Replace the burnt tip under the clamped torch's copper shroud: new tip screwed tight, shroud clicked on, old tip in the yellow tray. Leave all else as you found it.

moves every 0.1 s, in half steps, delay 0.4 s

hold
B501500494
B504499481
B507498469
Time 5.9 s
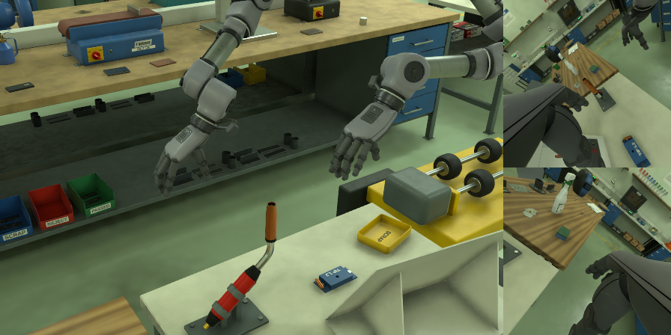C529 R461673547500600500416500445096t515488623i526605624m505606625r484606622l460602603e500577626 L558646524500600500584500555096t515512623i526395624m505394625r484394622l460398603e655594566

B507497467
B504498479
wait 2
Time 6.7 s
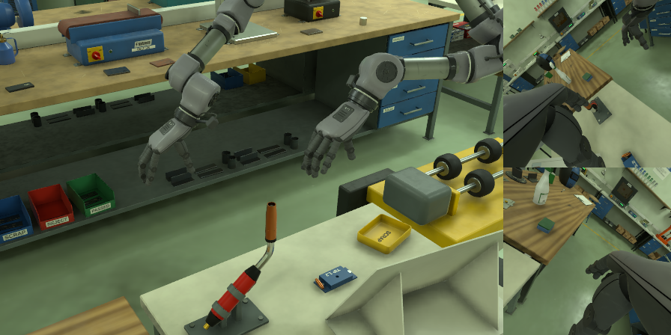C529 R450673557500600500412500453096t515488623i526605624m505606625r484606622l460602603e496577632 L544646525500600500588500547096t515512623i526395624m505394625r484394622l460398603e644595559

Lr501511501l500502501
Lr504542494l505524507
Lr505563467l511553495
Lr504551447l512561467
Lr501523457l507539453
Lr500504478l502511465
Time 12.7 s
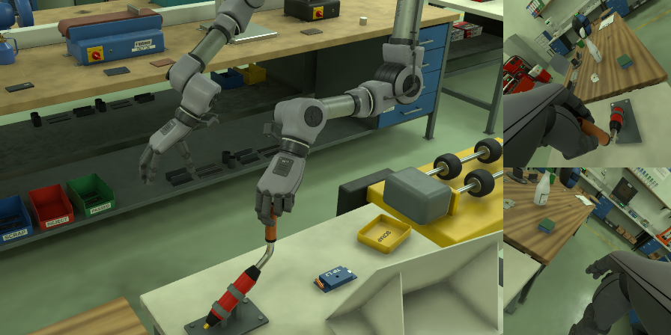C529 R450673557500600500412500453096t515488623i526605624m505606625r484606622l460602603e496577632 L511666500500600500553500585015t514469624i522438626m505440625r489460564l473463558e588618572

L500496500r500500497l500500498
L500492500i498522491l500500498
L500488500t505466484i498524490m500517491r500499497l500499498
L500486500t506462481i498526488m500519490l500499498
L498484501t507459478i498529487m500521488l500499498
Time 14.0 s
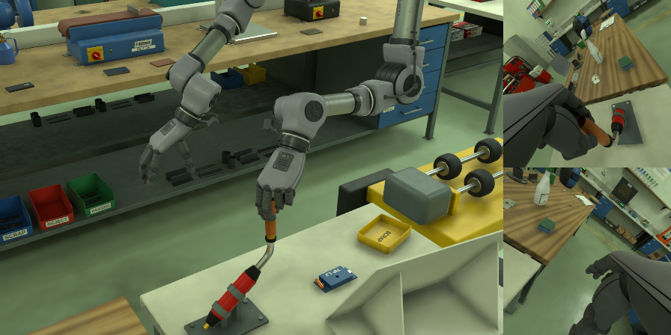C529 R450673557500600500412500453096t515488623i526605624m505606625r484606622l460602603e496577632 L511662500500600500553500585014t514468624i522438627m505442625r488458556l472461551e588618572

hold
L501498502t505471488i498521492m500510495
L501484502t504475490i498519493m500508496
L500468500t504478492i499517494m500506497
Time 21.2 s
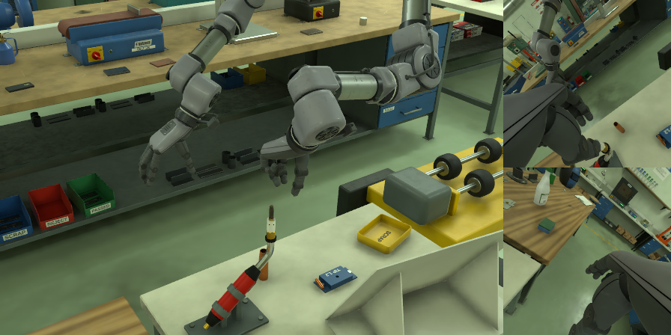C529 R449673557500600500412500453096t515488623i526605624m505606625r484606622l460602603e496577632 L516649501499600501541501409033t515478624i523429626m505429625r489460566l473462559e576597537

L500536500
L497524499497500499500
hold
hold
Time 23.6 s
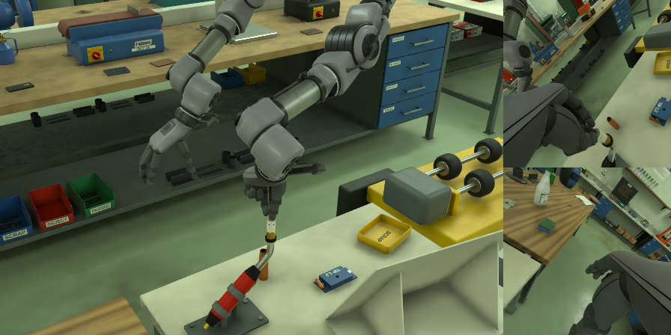C529 R450673557500600500412500453096t515488623i526605624m505606625r484606622l460602603e496577632 L511662500500600500519500402004t515464624i521442625m505449626r489460566l473462559e552586538

L500500500500446500500i498520491m500509494r500500497
L498498501500434500500t505472486i499518492r500500497l500500498
L499498503500418500500t505476489i499517493m500505497l500500498
L499500503499400503500t505472486i498519492m500507496r500500497l500500498
L498500501499390503500t506468483i498520491m500509495l500499498
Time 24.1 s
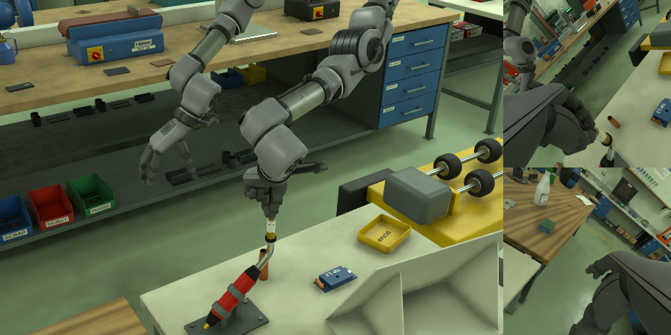C529 R450673557500600500412500453096t515488623i526605624m505606625r484606622l460602603e496577632 L511662500500600500535500406000t515460623i521443625m505457620r489460563l473462556e562593539

L496498502499386503500m500509494r500499497l500499498
L496500500499388503500l500499498
L496500500499388503500t505467482i498521490m500510494r500499498l500499498
L497498499498386501500
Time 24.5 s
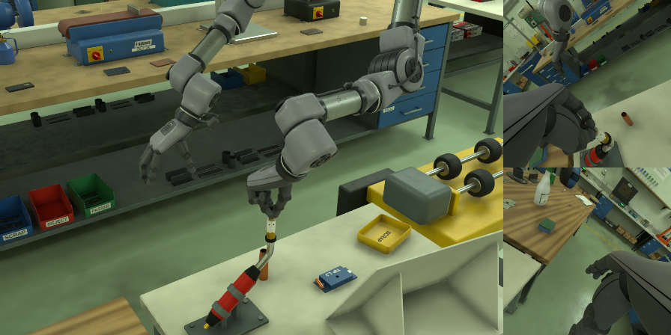C529 R450673557500600500412500453096t515488623i526605624m505606625r484606622l460602603e496577632 L512662500501600500585499447000t515459623i521444625m505457621r489460559l473462554e587605544

L497498499497388499500
L496500497496388500500i498522490r500498499l500499499
L496500497497390499500
L496498497498388496500
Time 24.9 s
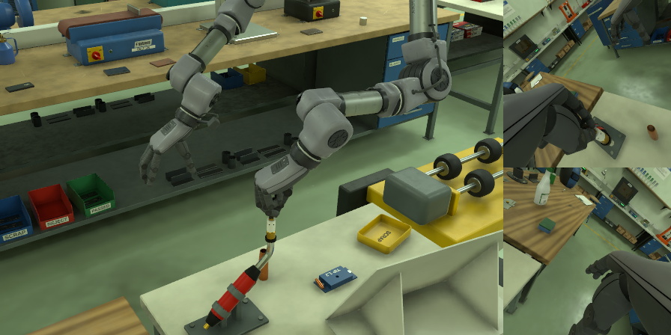C529 R450673557500600500412500453096t515488623i526605624m505606625r484606622l460602603e496577632 L512662501501600502596499529000t515459623i521444625m505458621r488459557l472461552e597613559

L498500496497386495500
L498500496497388495500m500510493
L499500498498390496500
L499500498498390496500
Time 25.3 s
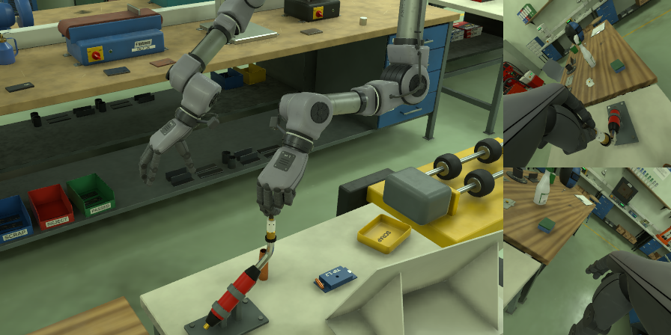C529 R450673557500600500412500453096t515488623i526605624m505606625r484606622l460602603e496577632 L511662501499600502542499591000t515459623i521445625m505458621r488457556l472460551e584618574

L501500497500390496500
L501498497502388495500
L501498497502388495500
L502498499503398496500
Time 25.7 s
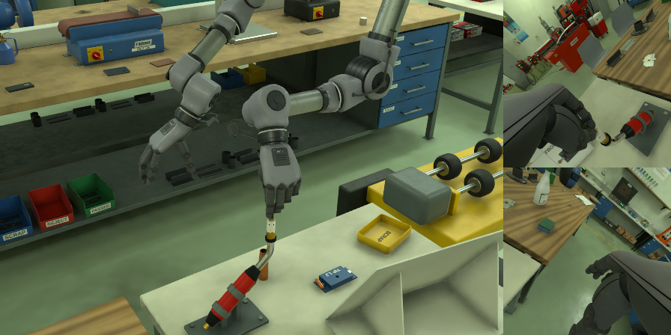C529 R449673557500600500412500453096t515488623i526605624m505606625r484606622l460602603e496577632 L511662501498600501460499592000t515459623i521445625m505459621r488457556l472460551e563613574

L502498499501414497500
L502498499503424496500
L503498501504454498500
L504498503502484499500
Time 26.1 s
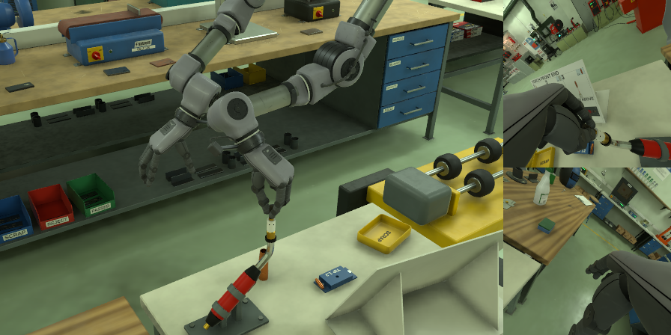C529 R449673557500600500412500453096t515488623i526605624m505606625r484606622l460602603e496577632 L510662500499600499405499532000t515459623i521445625m505459621r488457556l472460551e544598562

Lt505469485
Lt505469484
L501498502502500499500t504473487i498519492m500509494
Lt501489496i499507498m500503498
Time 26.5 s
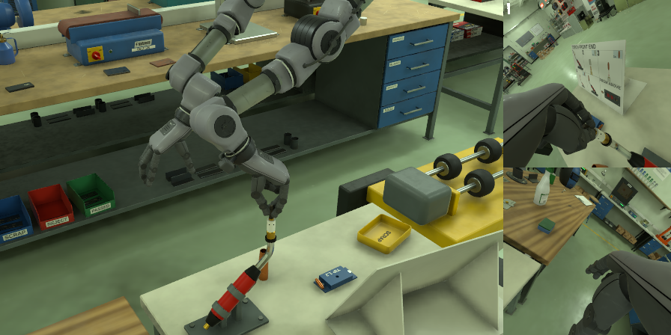C529 R449673557500600500412500453096t515488623i526605624m505606625r484606622l460602603e496577632 L510662500499600499401499488000t515459623i521445625m505459621r488457556l472460551e536586554

L501500502502500499500t500500499i500499500m500499500
Lt500501500
L501500502502504499500m500499500
L503500501500530500500t499500499i500500499m500498500
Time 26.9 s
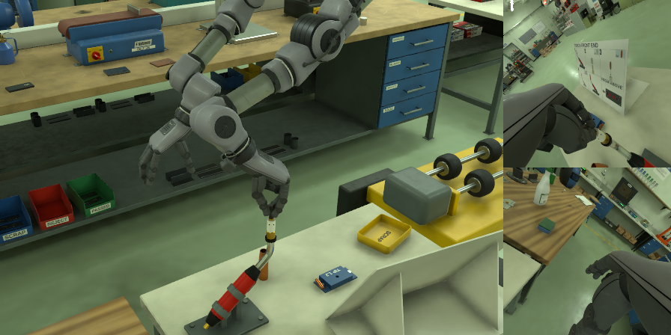C529 R449673557500600500412500453096t515488623i526605624m505606625r484606622l460602603e496577632 L510662500499600499401499487000t515460623i521444626m505459621r488457556l472460551e535585554

L503500501500558500500t499502499i500498499m500496500
L504500500500572500500t499506500i501495499m500488502r500501502l500501502
L504500498500588500500t498507501i501494500m500483504r500501505l501502505
L502500499500604500500t499505501i500497500m500482505r500501505l501503506
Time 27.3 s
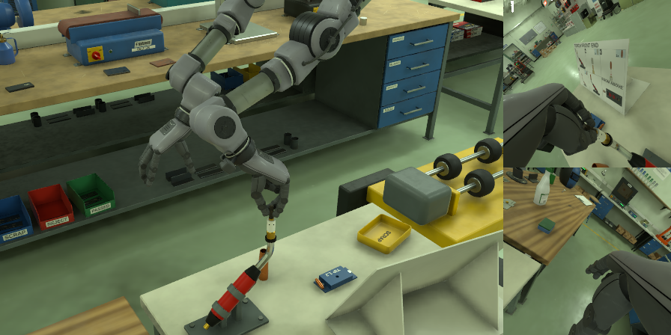C529 R449673557500600500412500453096t515488623i526605624m505606625r484606622l460602603e496577632 L510662500500600500400500491000t516462624i521442626m505458621r488457556l472460551e538589556

L502500499498610501500t500501501i500501500m500484504r500501505l500502505
L500500500498610501500m500495502r500501505l500500504
L500500500498612501500m500500501r500501504
L501500497498612501500m500503500r500501503
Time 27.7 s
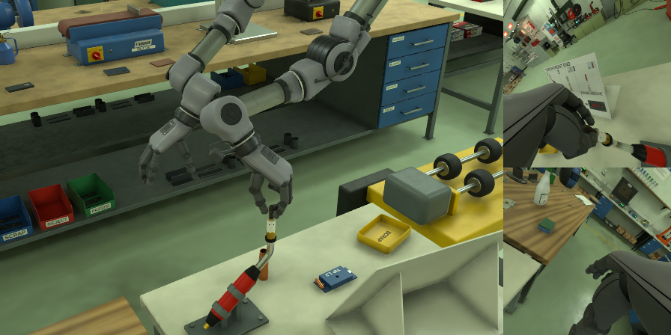C529 R449673557500600500412500453096t515488623i526605624m505606625r484606622l460602603e496577632 L511662501500600501413499550012t515468624i522437625m505446623r488458559l473462554e552606568

L501498497498612501500r500501502l500500501
L500498500500610500500
L500500500501614502500
L499500498502610504500
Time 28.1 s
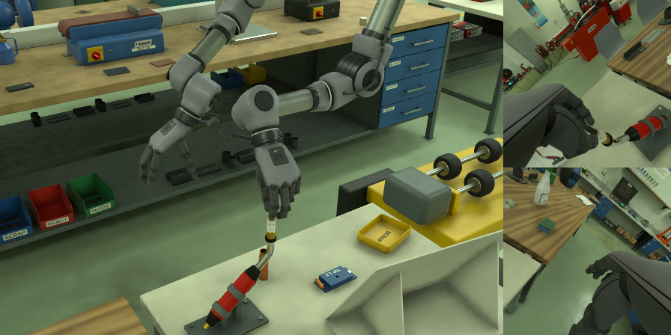C529 R450673557500600500412500453096t515488623i526605624m505606625r484606622l460602603e496577632 L511662501500600501479499598015t515468624i522439625m505437626r489459564l473462559e573617576

L499498498501612502500
L499498498501612502500
L499498498502610504500
L499498498504612503500
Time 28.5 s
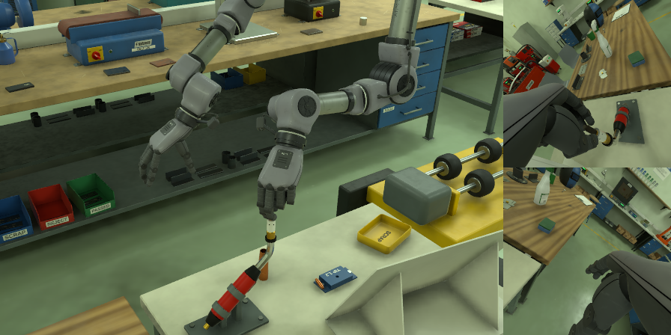C529 R450673557500600500412500453096t515488623i526605624m505606625r484606622l460602603e496577632 L511662501501600500550499586014t515468624i522439625m505439625r489460566l473462559e587618572

L498498496503612501500
L498496496503612501500
L499496498503612501500
L497498499503612501500
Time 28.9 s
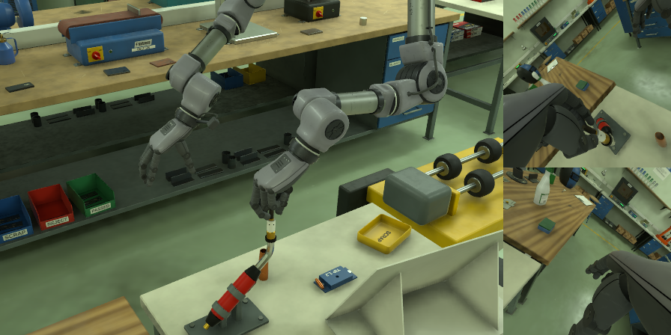C529 R450673557500600500412500453096t515488623i526605624m505606625r484606622l460602603e496577632 L511662501501600499600499510014t515468624i522439625m505439625r489460566l473462559e596610551

L496498500503596501500
L496496502504584498500
L498496501503574496500
L499496503502548499500
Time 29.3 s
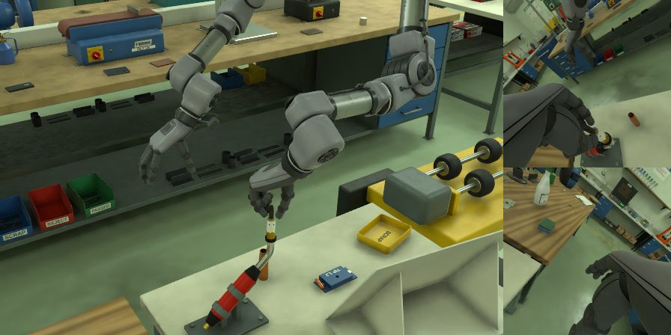C529 R450673557500600500412500453096t515488623i526605624m505606625r484606622l460602603e496577632 L511662500500600498573499432014t515468624i522439625m505439625r489460566l473462559e575600541

L499496503
hold
hold
hold
